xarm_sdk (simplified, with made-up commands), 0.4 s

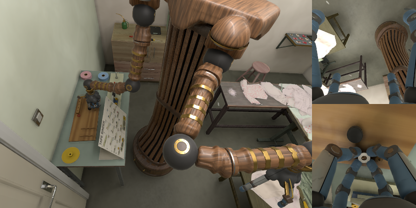R 386 -528 27, 0 0 -100, -96 -28 0, 24, tips 0 -22 179, 21 0 180, 0 22 179, -21 0 180. L 218 692 601, 0 0 -100, 94 -34 0, 195, tips 0 110 179, 110 0 179, 0 -110 179, -110 0 179. Base. Camera 734 451 1339, -48 -38 -79, -71 70 10
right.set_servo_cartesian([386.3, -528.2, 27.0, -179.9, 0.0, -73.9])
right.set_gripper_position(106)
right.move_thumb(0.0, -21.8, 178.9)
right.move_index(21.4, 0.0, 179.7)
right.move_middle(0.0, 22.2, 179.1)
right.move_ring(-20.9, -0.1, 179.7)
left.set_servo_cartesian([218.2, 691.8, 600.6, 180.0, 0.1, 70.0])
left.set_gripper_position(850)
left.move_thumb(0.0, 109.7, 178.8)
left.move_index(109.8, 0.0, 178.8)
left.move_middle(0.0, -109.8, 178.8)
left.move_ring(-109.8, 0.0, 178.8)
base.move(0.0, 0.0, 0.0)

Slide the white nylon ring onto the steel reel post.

right.set_servo_cartesian([386.0, -528.2, 29.1, -180.0, -0.1, -73.6])
right.set_gripper_position(30)
right.move_thumb(0.0, -16.3, 176.4)
right.move_index(15.6, -0.1, 175.6)
right.move_middle(0.0, 14.8, 175.5)
right.move_ring(-15.1, -0.2, 175.7)
left.set_servo_cartesian([218.5, 691.4, 600.8, 180.0, 0.0, 70.0])
base.move(0.0, -0.1, 0.0)
